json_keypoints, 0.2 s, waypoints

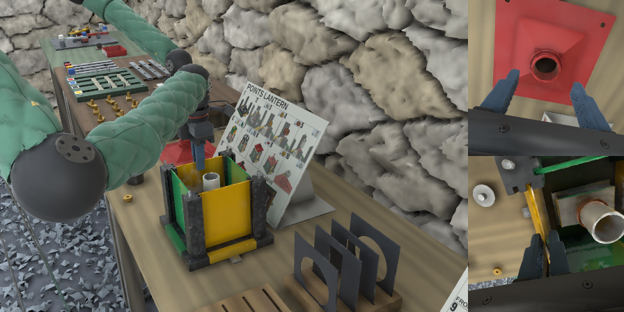R 609 -290 165, 0 0 -100, -2 -100 0, 10. L 726 122 113, 0 0 -100, 100 -1 0, 68. Camera 250 -1220 660, 40 81 -43, 89 -46 -4
{"right": {"points": [609.1, -289.8, 285.3, 609.3, -274.8, 165.3, 608.6, -304.4, 165.2]}, "left": {"points": [725.7, 121.5, 233.1, 769.9, 121.4, 113.2, 682.3, 122.2, 112.9]}}

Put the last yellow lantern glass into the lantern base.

{"right": {"points": [609.2, -290.0, 284.8, 609.2, -268.7, 164.8, 608.3, -310.8, 164.8]}, "left": {"points": [725.8, 121.3, 233.1, 769.9, 121.2, 113.3, 682.3, 122.1, 113.0]}}
